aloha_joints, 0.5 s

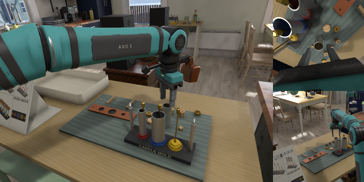R joints 33 14 83 0 83 13, 679 -400 144, 0 0 -100, 71 70 0, 52. Camera 120 -495 489, 82 32 -48, 34 -94 -5
[0.573, 0.236, 1.447, -0.002, 1.456, 0.223, 0.48]

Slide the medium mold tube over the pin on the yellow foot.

[0.573, 0.241, 1.498, -0.002, 1.400, 0.223, 0.48]
